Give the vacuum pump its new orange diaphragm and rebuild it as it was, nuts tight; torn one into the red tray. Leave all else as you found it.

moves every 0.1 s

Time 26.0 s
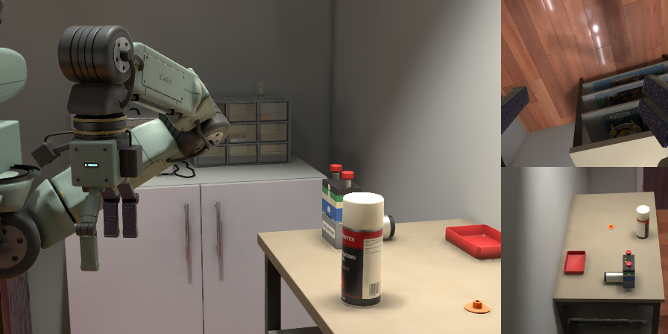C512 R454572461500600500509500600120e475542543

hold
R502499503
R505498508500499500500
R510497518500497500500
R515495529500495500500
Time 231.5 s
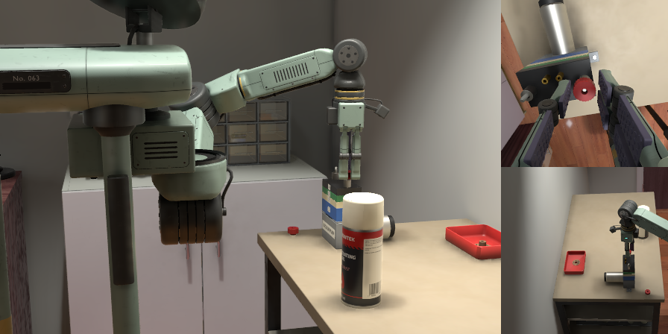C512 R551579624500600500512500401032e467548637

R500500500500444500500e500500500
R500500500500444500500e500502501
R499500500500444500500e500500500
R499500500500444500500e499498499
R500500500500445500500e499498499
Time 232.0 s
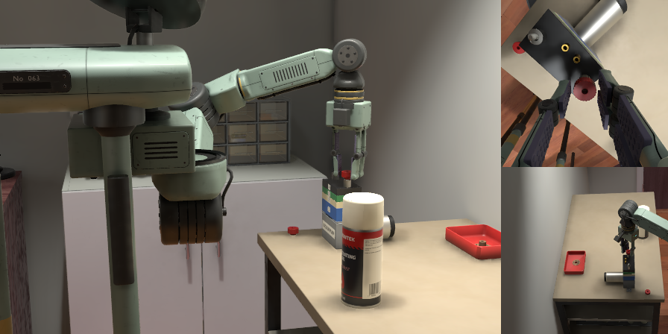C512 R551579624500600500591500458032e467548637

R500500500500445500500e501501501
R500500500500443500500e501500500
R500500500500444500500e501501500
R500500500500444500500e501500500
R500500499500444500500e501500500
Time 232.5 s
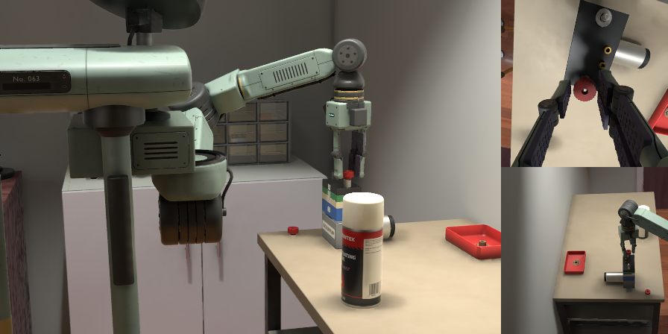C512 R551579624500600500584500554032e467548637

R500500499500448500500e500499500
R500500500500466500500
hold
R500500500500498500500
hold
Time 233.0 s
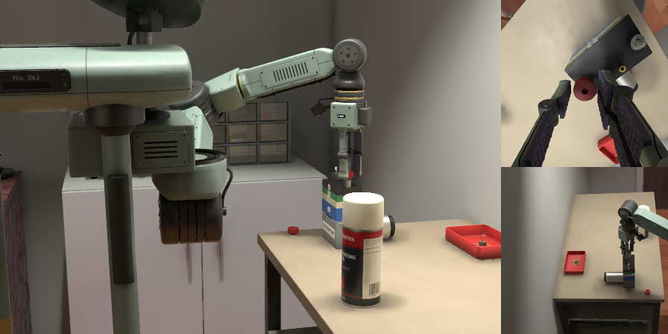C512 R551579624500600500548500588032e466547637

R500500500500501500468
R500500500500508500500
R500500500500517500500e501503501
R500500500500533500500e501503501
R500500500500548500500
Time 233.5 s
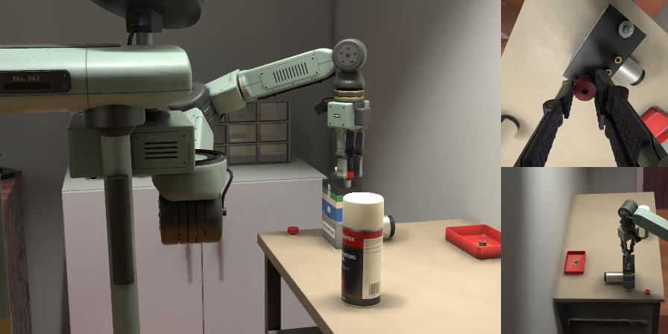C512 R551579624500600500576500566025e467548637

R500500500500555500500e504508504
R500500500500555500500e502504502
R500500500500556500500e500498499
R500500500500556500500e501500500
R500500500500556500500e500500500
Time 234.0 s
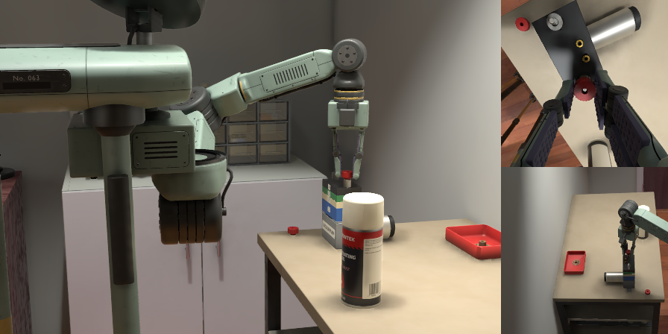C512 R551579624500600500596500471024e468550638

R500500500500555500500e500498499
R500500500500555500500e501500500
R500500500500555500500e500498499
R500500500500556500500e503503501
R500500500500557500500e502500500
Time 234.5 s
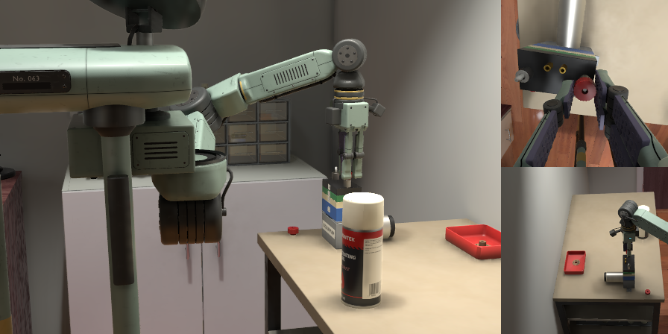C512 R551579625500600500526500403024e468551638

R500500500500555500500e501502501
R500500500501555500500e501499500
R500500500501556500500e500497499
R500500500500556500500e500500500
R500500500500557500500e499498499
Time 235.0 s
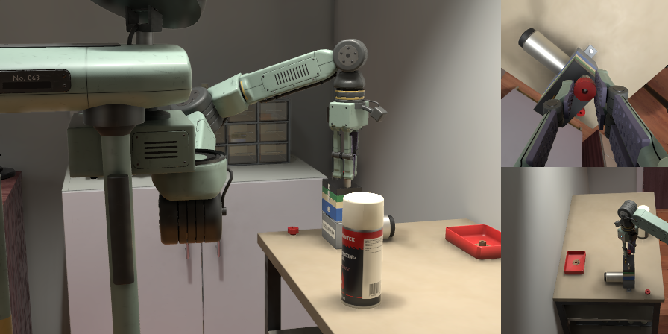C512 R551579624500600500432500427024e468551639

R500500500501555500500e500499499
R500500500500555500500e499498499
R500500500500556500500e498498499
R500500500500556499500e500501501
R500500500500556499500e500503501
